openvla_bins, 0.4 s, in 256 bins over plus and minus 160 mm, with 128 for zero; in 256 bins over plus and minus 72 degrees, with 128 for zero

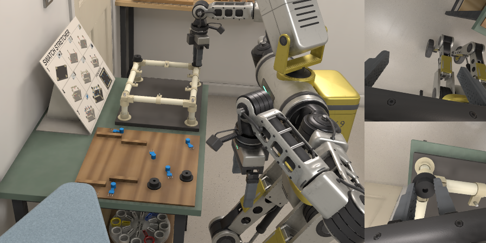R 60 -242 1892, -5 85 53, 30 52 -80, 28. L 139 145 1095, -5 85 53, -11 -53 84, 110. Base. Camera 920, 5 -85 -53

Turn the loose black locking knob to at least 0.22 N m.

128 128 128 133 53 81 100 128 128 128 128 128 128 255 128 128 128
